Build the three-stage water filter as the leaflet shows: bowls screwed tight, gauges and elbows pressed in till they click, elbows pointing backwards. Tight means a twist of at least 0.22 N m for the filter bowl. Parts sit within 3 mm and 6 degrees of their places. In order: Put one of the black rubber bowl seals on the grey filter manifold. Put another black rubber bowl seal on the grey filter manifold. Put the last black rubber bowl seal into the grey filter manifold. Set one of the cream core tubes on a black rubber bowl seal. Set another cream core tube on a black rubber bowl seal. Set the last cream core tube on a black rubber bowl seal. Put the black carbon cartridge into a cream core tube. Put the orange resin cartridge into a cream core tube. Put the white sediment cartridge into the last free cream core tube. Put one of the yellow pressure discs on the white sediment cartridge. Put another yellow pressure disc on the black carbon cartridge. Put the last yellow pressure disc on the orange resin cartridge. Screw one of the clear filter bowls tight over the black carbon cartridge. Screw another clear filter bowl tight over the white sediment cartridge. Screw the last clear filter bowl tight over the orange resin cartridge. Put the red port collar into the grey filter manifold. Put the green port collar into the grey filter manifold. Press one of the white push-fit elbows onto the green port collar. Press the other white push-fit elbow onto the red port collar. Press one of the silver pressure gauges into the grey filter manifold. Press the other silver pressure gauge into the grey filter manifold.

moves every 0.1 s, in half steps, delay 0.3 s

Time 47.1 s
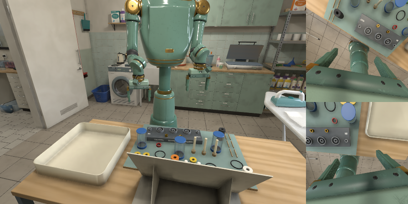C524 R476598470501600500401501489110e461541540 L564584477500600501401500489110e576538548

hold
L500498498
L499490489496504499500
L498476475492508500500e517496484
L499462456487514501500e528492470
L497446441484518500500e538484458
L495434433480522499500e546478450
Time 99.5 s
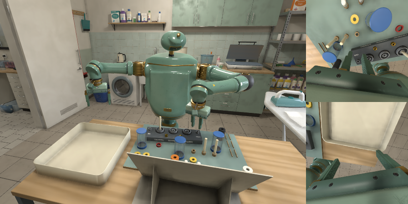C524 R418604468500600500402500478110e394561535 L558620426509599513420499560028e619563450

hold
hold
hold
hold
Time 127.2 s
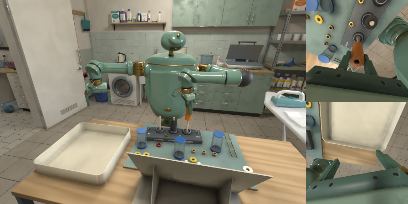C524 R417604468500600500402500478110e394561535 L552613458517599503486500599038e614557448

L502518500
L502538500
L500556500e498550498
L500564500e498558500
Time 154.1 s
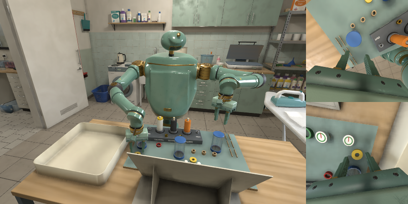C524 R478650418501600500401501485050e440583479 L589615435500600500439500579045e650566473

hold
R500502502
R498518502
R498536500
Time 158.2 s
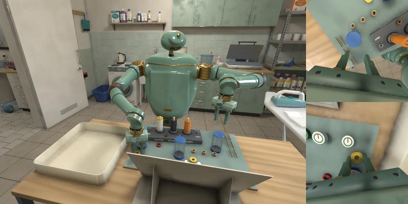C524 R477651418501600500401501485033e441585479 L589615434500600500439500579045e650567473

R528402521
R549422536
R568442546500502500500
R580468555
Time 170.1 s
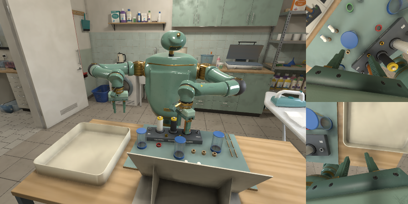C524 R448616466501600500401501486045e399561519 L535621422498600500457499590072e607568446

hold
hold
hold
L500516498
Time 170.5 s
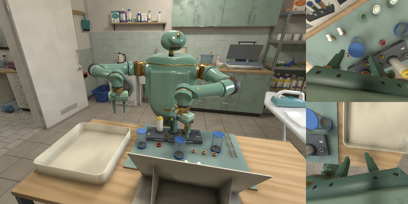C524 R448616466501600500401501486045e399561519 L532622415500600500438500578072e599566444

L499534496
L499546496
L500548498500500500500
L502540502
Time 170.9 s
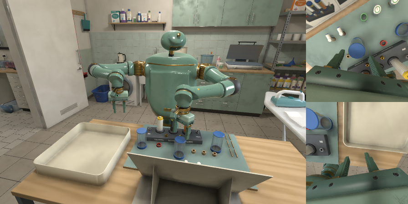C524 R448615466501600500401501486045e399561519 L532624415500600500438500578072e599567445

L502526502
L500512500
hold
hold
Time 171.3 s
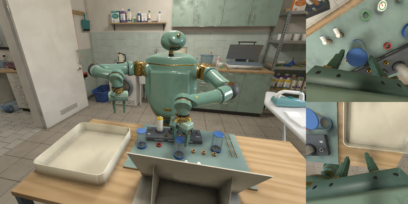C524 R448616466501600500401501486045e399561519 L532634414500600500438500578072e598573445

hold
L502500502500500500480
hold
hold
hold
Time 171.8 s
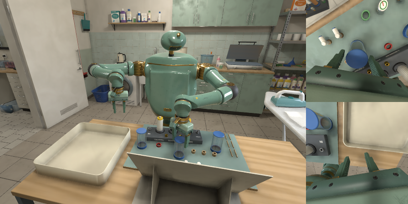C524 R448615466501600500401501486045e399561519 L532635414500600500438500578072e598574445

L500486502500500500495
L499460504500498500500
L499432514500488500500
L499414531500476500500
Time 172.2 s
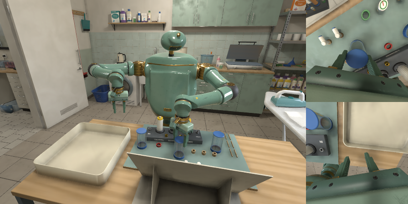C524 R448616466501600500401501486045e399561519 L532635415500600500438500578057e598574445

L499410551500462500500
L499420569502446500500
L498430582502434500500
L497440587502430498500e511428513
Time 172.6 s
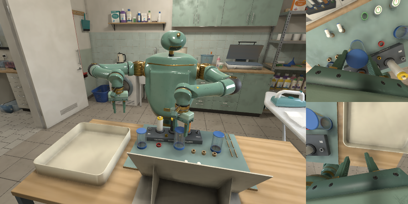C524 R448616466501600500401501486045e399561519 L532620419500600499428500570057e600566445

L498442592502428498500e502426517
L497442594502428500500e499420522
L495444593502428500500e498420526
L497446596502424500500
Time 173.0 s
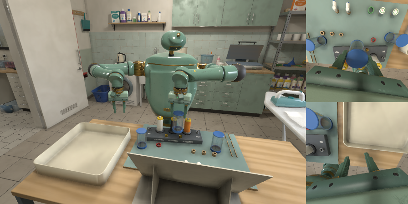C524 R448616466501600500401501486045e399561519 L531605436500600499404500528057e603550447

L496470579500436500500
L498510553500458500500
L500526527502478500500
L500514508
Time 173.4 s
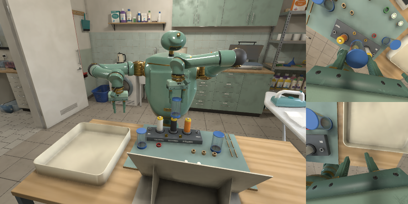C524 R448615466501600500401501486045e399561519 L530595454500600500402500480057e603532452

hold
hold
hold
hold
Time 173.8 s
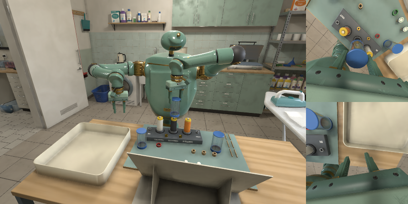C524 R448616466501600500401501486045e399561519 L530597461500600500408500460057e601528454

L498518500
L496540499
L496558499
L500568498
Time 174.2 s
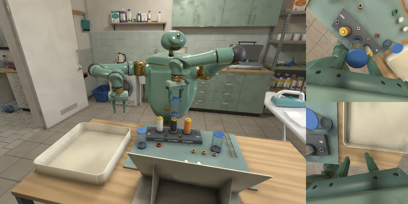C524 R448615466501600500401501486045e399561519 L530597461500600500408500460057e601528454

L502572500
L502570502
L500558502e495542485
L500542500e496534489
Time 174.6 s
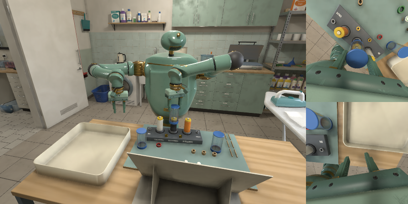C524 R448616466501600500401501486045e399561519 L530611460500600500408500460057e599535450

L500526500e495526493
L500518500e497514495
L500510502
hold
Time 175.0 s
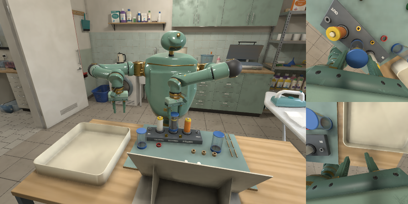C524 R448616466501600500401501486045e399562519 L530622460500600500408500461057e597544447

hold
hold
L500510502500548500500
L500510500502596500500
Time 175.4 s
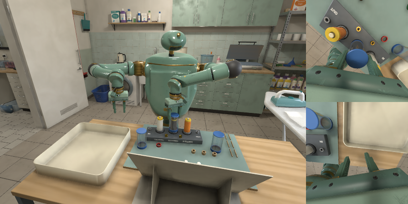C524 R448616466501600500401501486045e399561519 L530623460500600500408500461057e597545447

L500510500502614500500
L500510500500618500500e510552492
L500510500500618500500
L498508500500618498500
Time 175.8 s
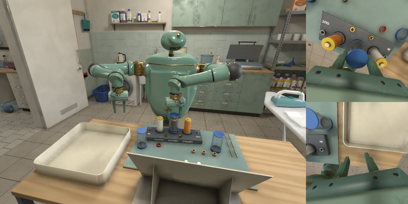C524 R448615466501600500401501486045e399562519 L530623460500600500400500505057e598548446

L498508500500616498500
L498508500500616498500
L498508500500618500500e502550498
L498508500500618500500e500552500
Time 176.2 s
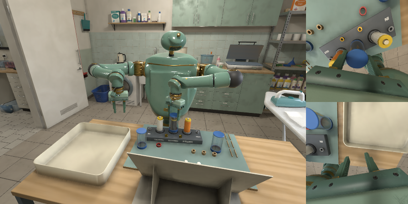C524 R448615466501600500401501486045e399562519 L530624460500600500440500580057e600557445

L498508500498618500500e498548502
L498508500498618500500
L498508500498618500500
L498508500500618500500
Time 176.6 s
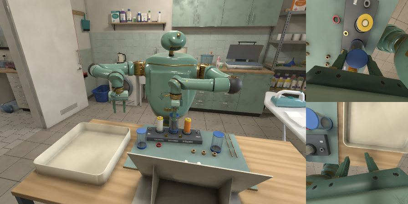C524 R448615466501600500401501486045e399562519 L530624460500600500523500597057e601565445

L498508500500618500500e499550506
L498508500498618500500e496552507
L498508498498616500500e496548507
L498508498500616498500e494548509
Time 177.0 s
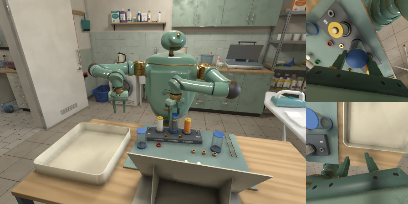C524 R448615466501600500401501486045e399561519 L530624460500600500589500545057e601573445

L498508498500616498500
L498508498500618500500
L498508498498618500500
L498508498498618500500
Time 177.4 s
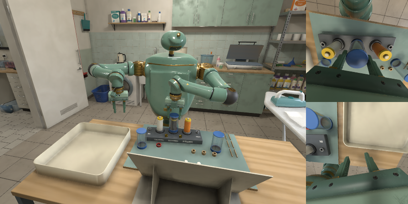C524 R448615466501600500401501486045e399561519 L530624461500600500592500461057e600582446

L498508498498618498500e495522505
L498508498498618498500e498508502
L498508498498616500500e497512503
L498508498498618500500e497516505
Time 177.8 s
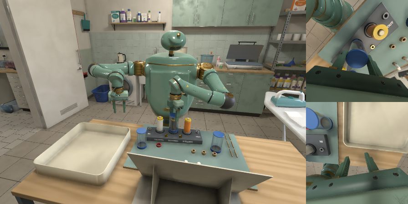C524 R448615466501600500401501486045e399561519 L530624461499600501539501408057e598589448

L498508498498618500500
L498508498498612500500
L499508496498584500500
L499508496498552500500
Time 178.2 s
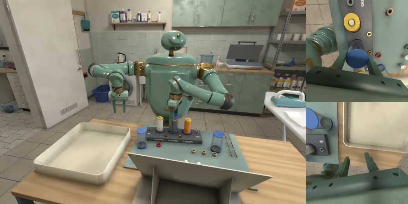C524 R448615466501600500401501486045e399562519 L530624461500600501445501416057e598591449

L498508498498524500500
L498508498500508502500
hold
hold
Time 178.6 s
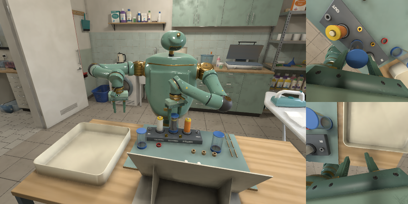C524 R448615466501600500401501486045e399562519 L530624461501600500410501456057e597595450

L499508496500500500513
hold
hold
L500498502
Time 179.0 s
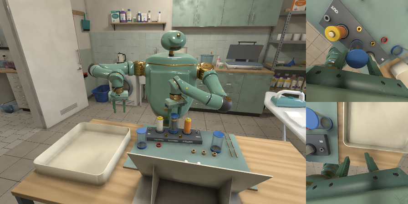C524 R448615466501600500401501486045e399562519 L530624461500600500410500457057e596595450

R502498502 L501498504498492502500
L502498502500452502500
L500498500500408500500e508472490
L500498500500388500500
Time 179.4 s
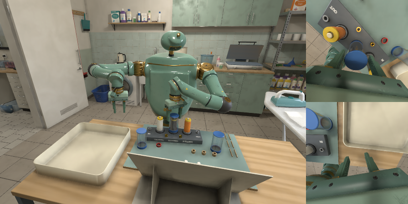C524 R448615466501600500401501486045e399562519 L530625460500600500410500456070e596596451

L502498502500384502500
L502498502500384502500e510464490
L500498502502384502500
L500500500502386502500
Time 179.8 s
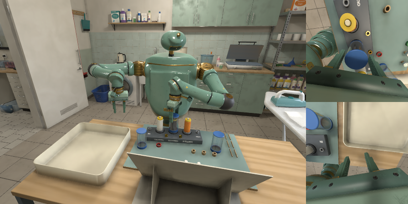C524 R448615466501600500401501486045e399561519 L530625460501600500457500410070e598591449

L502500500500384500500
L500498500500382500500e506462491
L500498502500384502500
L500498502500382502500
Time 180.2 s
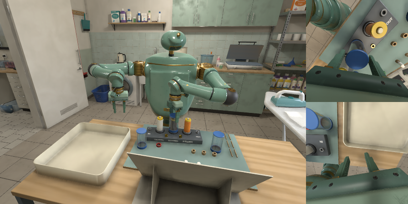C524 R448615466501600500401501486045e399561519 L530625460500600500531500405070e600582447

L502498500500384502500
L502498502502386500500e500466498
L500498502502384500500
L500500500500384500500
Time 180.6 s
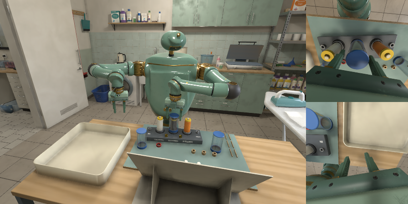C524 R448615466501600500401501486045e399561519 L530625460500600500597500475070e600573445

L500500500500384500500
L502498502500382502500e496466501
L502498502500384502500
L502500502500386500500
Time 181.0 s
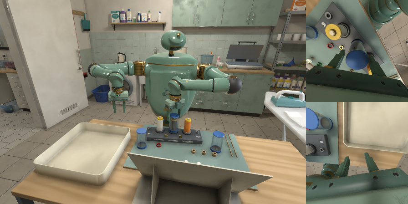C524 R448615466501600500401501486045e399561519 L530625460500600500581500558070e600565445

L500498502500384500500
L500498500500384500500
L500498500502384502500e495468505
L502500502502384502500
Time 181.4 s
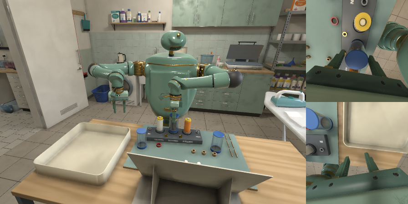C524 R448615466501600500401501486045e399561519 L530625461500600500507500600070e599557445

L502500502500382500500
L500498500500384500500
L500498502500386500500
L502498502500384500500e488466510
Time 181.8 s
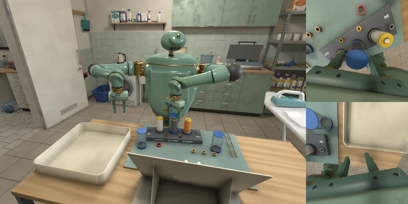C524 R448615466501600500401501486045e399562519 L530625460500600500427500569070e598549446

L502498500500388502500
L500500500500408502500
L500500502500438500500
L500498502500468500500
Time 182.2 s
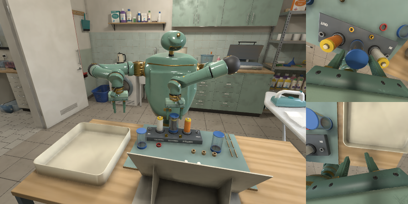C524 R448615466501600500401501486045e399562519 L530625460500600500401500489070e594540448

L500498500500490500500
hold
L502500500
L500500502500502500497
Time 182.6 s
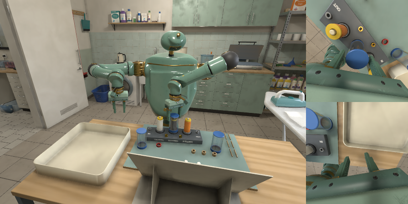C524 R448615466501600500401501486045e399562519 L530625460500600500413500451070e592535450

hold
L500498500500500500497
L502500500500500500497
L502500500500500500497
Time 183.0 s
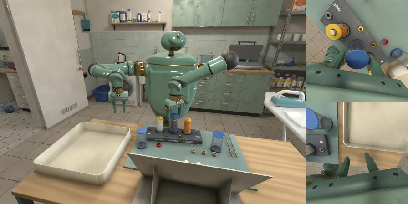C524 R448615466501600500401501486045e399562519 L530625460500600500413500451067e592535450

L500500502500500500497
L500498500500500500497
L500498500500500500497
L500498500500500500497
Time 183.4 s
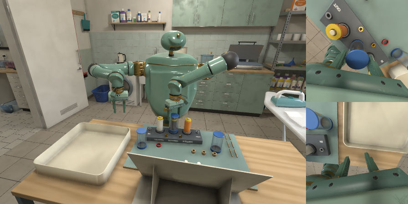C524 R448615466501600500401501486045e399562519 L530625460500600500413500451061e592535450

L500500502500500500497
hold
L502500502500500500497
L502500502500508500500
L500500502500548500497
L500502502500592500500
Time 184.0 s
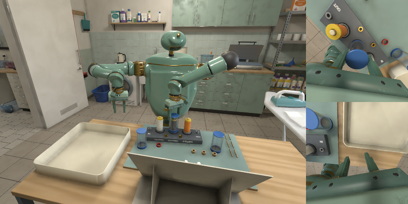C524 R448615466501600500401501486045e399562519 L530625460500600500413501451058e592535450

L500502500500614500500
L500502500500616500500
L500502500500618500500
L500502502500618500500
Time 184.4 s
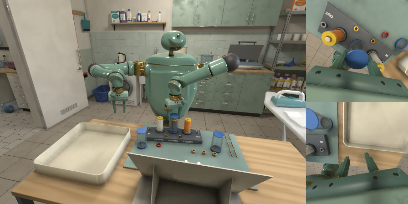C524 R448615466501600500401501486045e399562519 L530625460500600500401500484057e594539449

L500502502500618500500e512550490
L500502502500618498500
L498502502500616498500
L498502502500618500500
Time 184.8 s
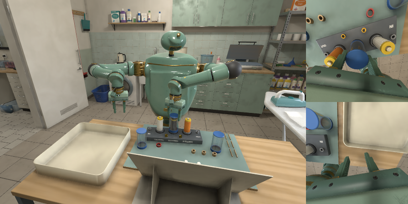C524 R448615466501600500401501486045e399562519 L530625460500600500425500566057e597547446

L498502502500618500500
L498502502500620498500
L498502502500618498500
L498502502500616500500
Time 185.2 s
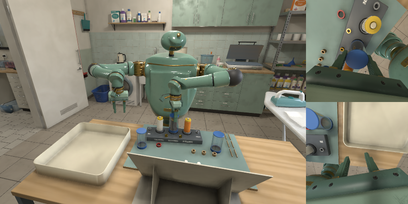C524 R448615466501600500401501486045e399562519 L530625460500600500502500600057e599556445

L498502502502616500500e504546501
L500502502500618498500
L500502502500618498500
L500502502500618498500
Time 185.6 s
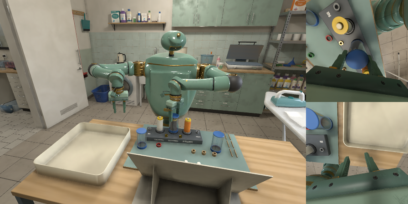C524 R448615466501600500401501486045e399562519 L530625460500600499579501562057e600563445

L500502502500616500500e499544504
L500502502500616500500
L500502502500618500500
L500502502500616500500e496544507
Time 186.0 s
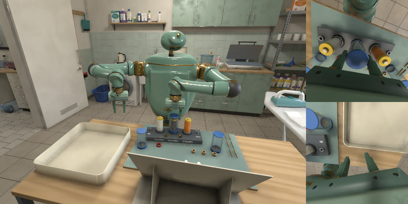C524 R448615466501600500401501486045e399561519 L530626460500600500598500478057e601572445

L500502500498616500497
L500502500498618500500
L500502500498618498500e491544512
L500502500498616498500
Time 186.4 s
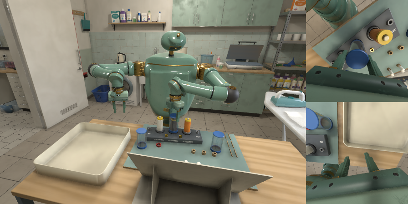C524 R448615466501600500401501486045e399562519 L530626460500600500546500411057e600580446

L500502498500616500500
L500502498500616500500
L500502498498606500500e489540514
L500502498498590500500e483550519
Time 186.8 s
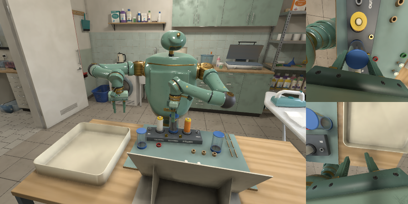C524 R448615466501600500401501486045e399561519 L530626461501600500461500408057e598589448

L498502498500552500500
L498502498500518502500
hold
hold
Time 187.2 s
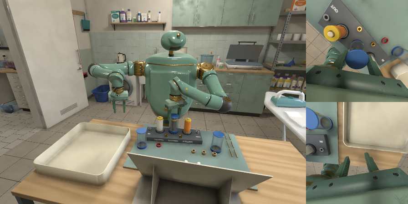C524 R448615466501600500401501486045e399562519 L530626461501600500407501463058e596598451

L498502498500500502513
hold
hold
hold
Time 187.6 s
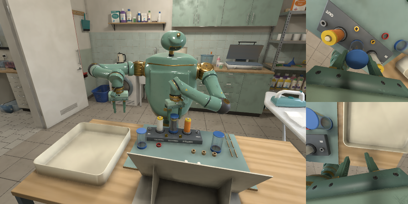C524 R448615466501600500401501486045e399561519 L530626461501600500404501471057e596599452

L502498502500490500500
L502498500500450500500
L502498500500408500500e508476490
L502500502500388500500
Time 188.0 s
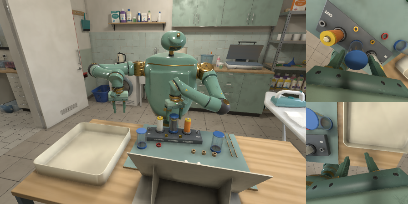C524 R448615466501600500401501486045e399562519 L530626460500600500404500471070e596600452

L500500502500384502500
L500498502500384502500e511466488
L500498502502384502500
L500498502502384502500
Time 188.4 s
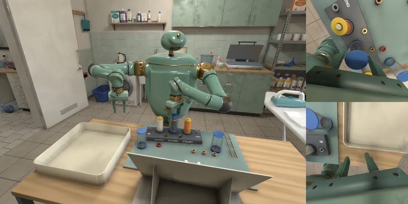C524 R448615466501600500401501486045e399561519 L530626461500600500428500430070e597595450

L502498500500386502500e508462490
L502498500500384500500
L500498500500382500500
L500498502500384502500e503464495
